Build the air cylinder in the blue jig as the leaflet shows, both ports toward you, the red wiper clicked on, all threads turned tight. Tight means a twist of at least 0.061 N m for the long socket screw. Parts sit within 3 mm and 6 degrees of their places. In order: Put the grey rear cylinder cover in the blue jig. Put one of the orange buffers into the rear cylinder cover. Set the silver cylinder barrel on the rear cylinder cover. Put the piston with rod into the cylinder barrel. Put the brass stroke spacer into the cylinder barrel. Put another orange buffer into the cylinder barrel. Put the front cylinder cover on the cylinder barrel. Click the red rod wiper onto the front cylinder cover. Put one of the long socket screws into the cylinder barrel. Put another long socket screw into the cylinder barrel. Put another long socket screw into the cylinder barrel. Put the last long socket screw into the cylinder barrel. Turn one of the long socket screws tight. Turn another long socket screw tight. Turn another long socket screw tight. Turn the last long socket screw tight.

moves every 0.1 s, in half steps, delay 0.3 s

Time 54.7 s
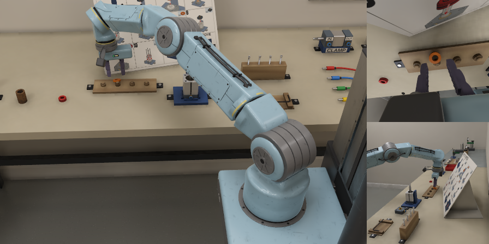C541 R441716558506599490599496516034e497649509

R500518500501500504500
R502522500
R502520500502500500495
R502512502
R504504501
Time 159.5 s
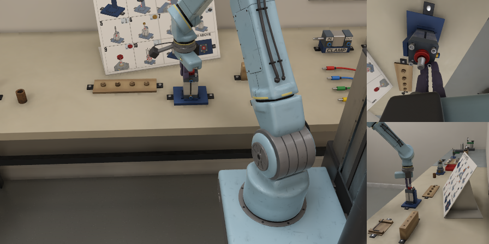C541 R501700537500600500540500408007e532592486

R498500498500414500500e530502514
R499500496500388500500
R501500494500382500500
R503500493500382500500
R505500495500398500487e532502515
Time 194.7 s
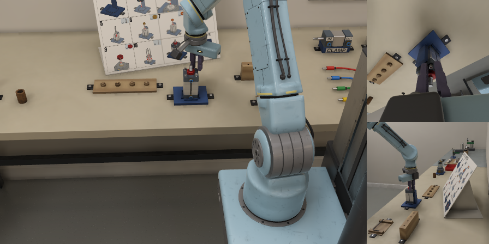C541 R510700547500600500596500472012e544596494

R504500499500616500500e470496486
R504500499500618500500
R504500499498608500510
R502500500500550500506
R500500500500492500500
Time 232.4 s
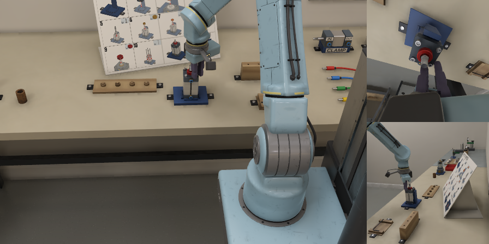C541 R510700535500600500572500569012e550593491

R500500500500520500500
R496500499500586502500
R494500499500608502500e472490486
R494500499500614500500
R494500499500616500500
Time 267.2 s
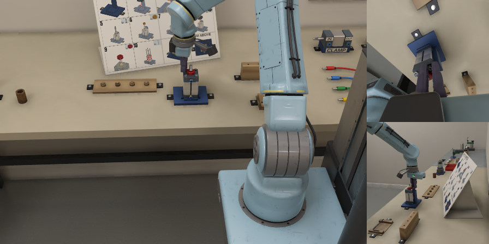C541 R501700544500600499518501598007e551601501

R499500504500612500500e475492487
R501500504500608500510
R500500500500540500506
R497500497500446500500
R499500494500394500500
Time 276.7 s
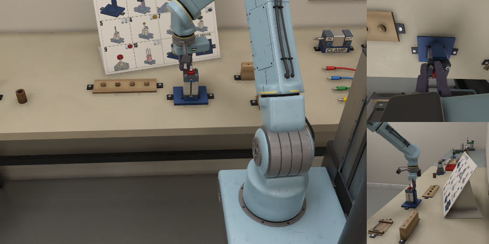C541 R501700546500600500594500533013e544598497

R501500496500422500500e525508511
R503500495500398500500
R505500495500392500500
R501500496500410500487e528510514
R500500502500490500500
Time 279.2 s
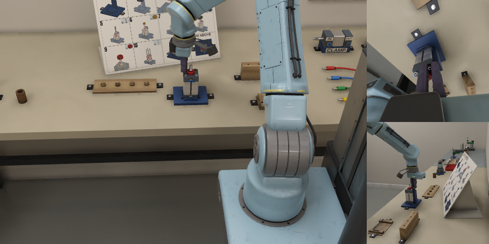C541 R501700544500600499533500595007e551601501

R501498506500616500500e472492486
R501498504500592500500
R500498502500548500500
hold
hold
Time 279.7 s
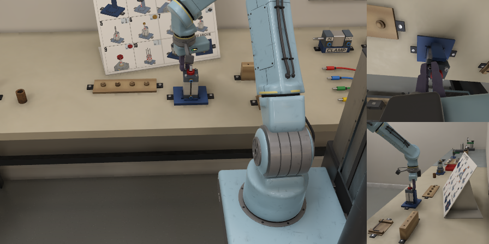C541 R501700546500600500598500522007e544598497

R500498500500500500500
hold
R498498498500478500510
R497498497500432500506
R496500493500398500500
R500502492500388500500e533510517
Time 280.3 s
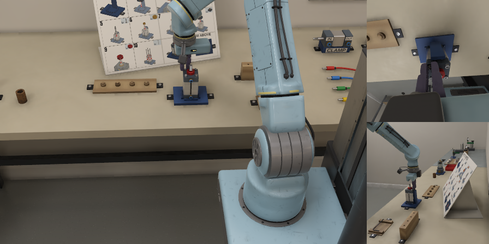C541 R501700546500600500597500523007e543598497

R501500494500388500500e535512517
R503500497500390500500
R503502497500410500487
R502500500500478500500
R498500502500542500500e491496496
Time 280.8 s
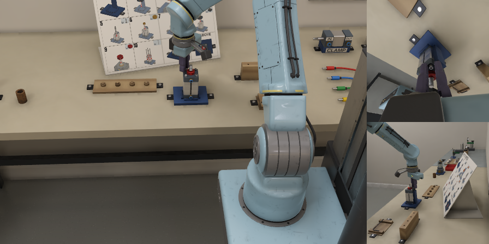C541 R501700544500600500542500591013e550600500

R498500502500568500500
R499498504500570500500
R499498504500570500500
R499498504500572500500e484494491
R500498502500568500500
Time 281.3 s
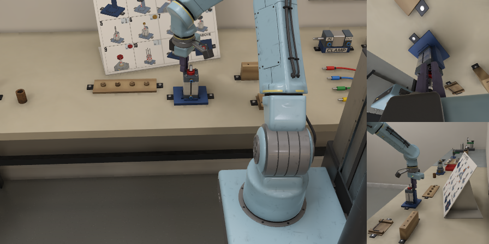C541 R501700545500600500555500584006e549600500

R501498504500570500500
R500498502500570500500
R500498502500560500500
R500498500500536500500
R500500500500498500500
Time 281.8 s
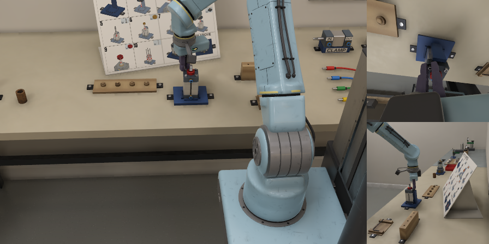C541 R501700546500600500592500538006e545599498

hold
hold
hold
hold
R497500497500452500510
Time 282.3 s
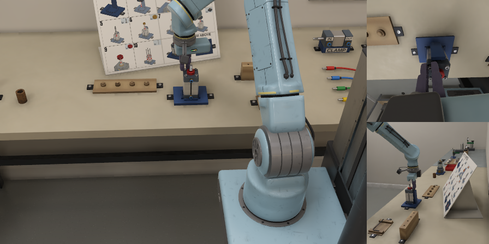C541 R501700546500600500597500523006e543598497

R496498493500406500506
R498498492500390498500e530508514
R500500492500388498500e532510515
R503502495500386500500e534512515
R503500497500402500487
R502500500500466500500
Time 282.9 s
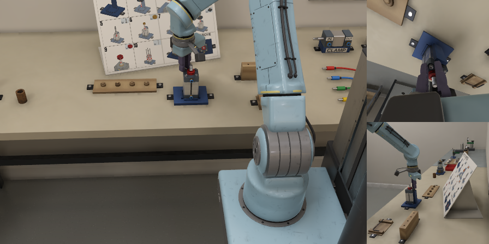C541 R501700544501600500563500578013e547599499

R498500502500532500500
R498500502500564500500
R498500502500570502500
R498500502500572502500e486494493
R498500502500572500500
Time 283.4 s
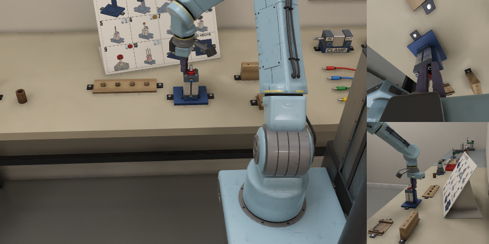C541 R501700544501600500534500594007e551601500

R501500504500570500500
R500500502500570500500
R500500502498572500500
R500500502498566500500e487496495
R500500502500540500500
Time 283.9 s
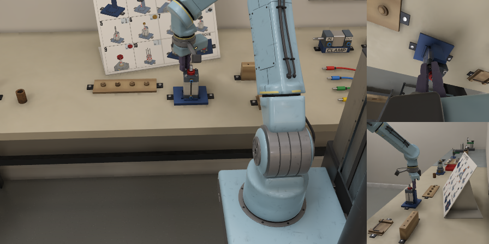C541 R501700545500600500585500553007e546599498

R500500500500514500500
hold
hold
R498500500500500500510
R498500500500500500509
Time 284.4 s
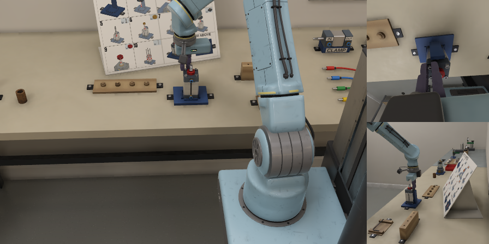C541 R501700546500600500599500517006e542598496

hold
hold
R500498500
R498496498
R496490499
R498480500
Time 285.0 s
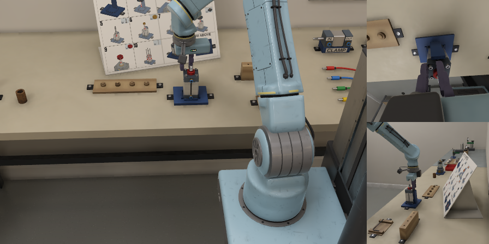C541 R501700546500600500599500517016e542598497

R502466498
R503450495500502500500
R509436484500504500540
R516428472500508500540
R519432465500510500540
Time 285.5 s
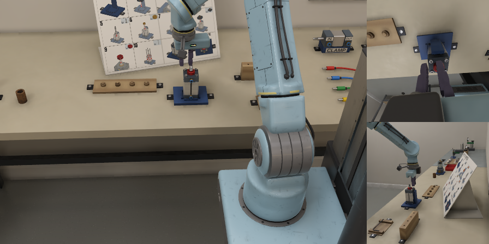C541 R501692545500600500599500516016e543594493

R517444467500510500540
R514460470500508500529e518476461
R513470475500506500500
R512484481498506500500
R507500486
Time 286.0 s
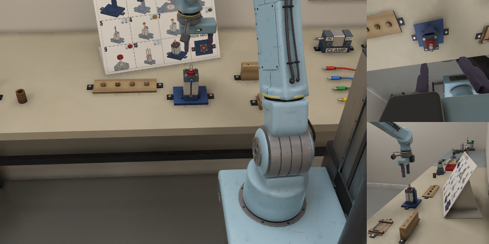C541 R505676537500600500600500508071e547585479

R505506493500502498500
hold
R500500498500500500500
hold
hold
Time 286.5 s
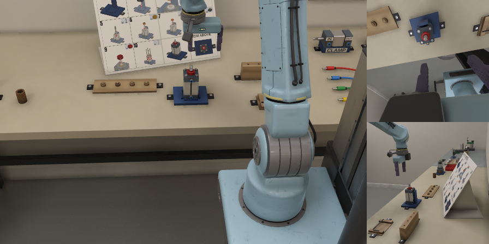C541 R507675534501600500600499505071e548583476

hold
hold
hold
hold
hold
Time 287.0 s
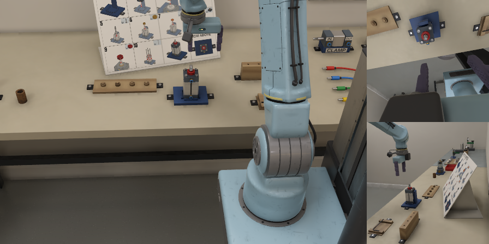C541 R507675533500600500600500505071e548583476

hold
hold
hold
hold
hold
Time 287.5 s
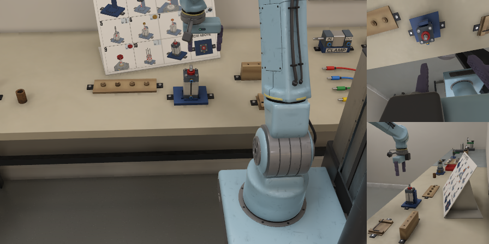C541 R507675534500600500600500505071e548583476

done
